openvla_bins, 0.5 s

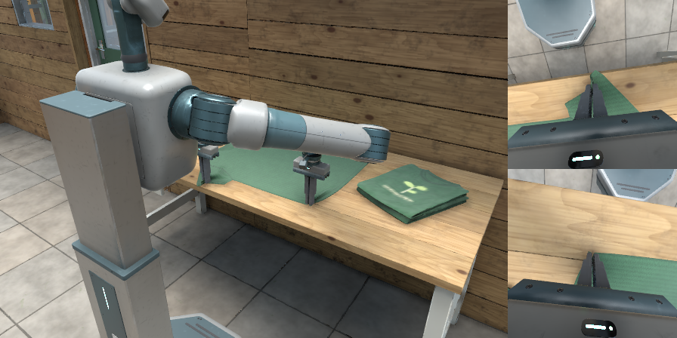R 213 121 1529, 3 88 47, -80 -26 54, 4. L -201 45 1693, 3 88 47, -80 -26 54, 5. Base. Camera 1648, -3 -88 -47

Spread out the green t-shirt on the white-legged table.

131 108 123 118 125 135 13 135 87 119 119 125 135 13 128 128 128
